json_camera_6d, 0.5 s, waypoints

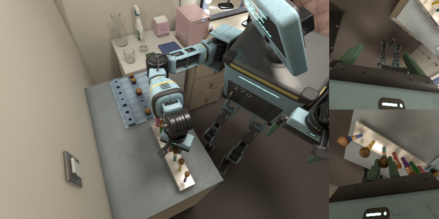R 45 161 690, 2 59 81, -91 -32 25, 22. L 368 106 504, 1 57 82, -73 -56 40, 110. Base. Camera 818, -1 -58 -82
{"right": {"position": [0.045, 0.161, 0.690], "rotation": [-0.408, 0.743, -0.531, -0.913, -0.321, 0.252], "gripper": 0.022}, "left": {"position": [0.368, 0.106, 0.504], "rotation": [-0.688, 0.599, -0.410, -0.726, -0.557, 0.403], "gripper": 0.110}, "base": [0.000, 0.000, 0.000]}

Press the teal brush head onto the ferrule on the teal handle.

{"right": {"position": [0.045, 0.157, 0.686], "rotation": [-0.403, 0.753, -0.521, -0.915, -0.321, 0.244], "gripper": 0.000}, "left": {"position": [0.367, 0.106, 0.503], "rotation": [-0.688, 0.598, -0.411, -0.725, -0.557, 0.404], "gripper": 0.110}, "base": [0.000, 0.000, 0.000]}
